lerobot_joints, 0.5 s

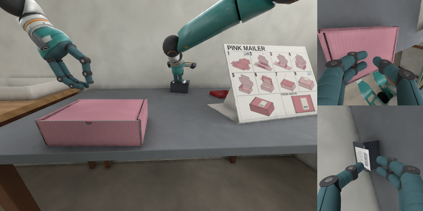R joints 110 48 -102 64 -134 65 100, 781 -325 124, 65 -51 -55, -44 34 -83, 23, tips 0 -21 145, 12 20 147, -12 20 147. L joints 115 55 -94 69 -41 71 -82, 578 89 147, -18 -52 -84, -29 -79 55, 10, tips 0 14 146, 12 -13 147, -12 -13 147. Torso joints 413. Base. Camera 190 -26 202, 90 -26 -36, -28 -96 0
{"right_j1.pos": 110.4, "right_j2.pos": 48.3, "right_j3.pos": -101.9, "right_j4.pos": 63.7, "right_j5.pos": -133.9, "right_j6.pos": 64.7, "right_j7.pos": 99.9, "right_grip.pos": 19, "right_thumb_x.pos": 0.0, "right_thumb_y.pos": -20.7, "right_thumb_z.pos": 145.5, "right_index_x.pos": 11.5, "right_index_y.pos": 20.0, "right_index_z.pos": 146.5, "right_middle_x.pos": -11.5, "right_middle_y.pos": 19.5, "right_middle_z.pos": 146.7, "left_j1.pos": 114.9, "left_j2.pos": 54.6, "left_j3.pos": -93.7, "left_j4.pos": 69.5, "left_j5.pos": -41.1, "left_j6.pos": 71.2, "left_j7.pos": -81.5, "left_grip.pos": 8, "left_thumb_x.pos": 0.0, "left_thumb_y.pos": 13.9, "left_thumb_z.pos": 145.7, "left_index_x.pos": 11.5, "left_index_y.pos": -12.9, "left_index_z.pos": 146.5, "left_middle_x.pos": -11.5, "left_middle_y.pos": -13.0, "left_middle_z.pos": 146.7, "t1.pos": 412.9, "forward.pos": 0.0, "left.pos": 0.0, "turn_left.pos": 0.0}

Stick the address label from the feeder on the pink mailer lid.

{"right_j1.pos": 110.4, "right_j2.pos": 48.2, "right_j3.pos": -101.9, "right_j4.pos": 63.7, "right_j5.pos": -134.0, "right_j6.pos": 64.8, "right_j7.pos": 100.0, "right_grip.pos": 19, "right_thumb_x.pos": 0.0, "right_thumb_y.pos": -21.2, "right_thumb_z.pos": 145.8, "right_index_x.pos": 11.5, "right_index_y.pos": 20.3, "right_index_z.pos": 147.3, "right_middle_x.pos": -11.5, "right_middle_y.pos": 19.9, "right_middle_z.pos": 146.8, "left_j1.pos": 114.8, "left_j2.pos": 54.7, "left_j3.pos": -93.7, "left_j4.pos": 69.4, "left_j5.pos": -41.0, "left_j6.pos": 71.2, "left_j7.pos": -81.7, "left_grip.pos": 8, "left_thumb_x.pos": 0.0, "left_thumb_y.pos": 14.1, "left_thumb_z.pos": 145.8, "left_index_x.pos": 11.5, "left_index_y.pos": -12.5, "left_index_z.pos": 146.7, "left_middle_x.pos": -11.5, "left_middle_y.pos": -12.8, "left_middle_z.pos": 146.8, "t1.pos": 412.9, "forward.pos": 15.2, "left.pos": -52.3, "turn_left.pos": 3.7}
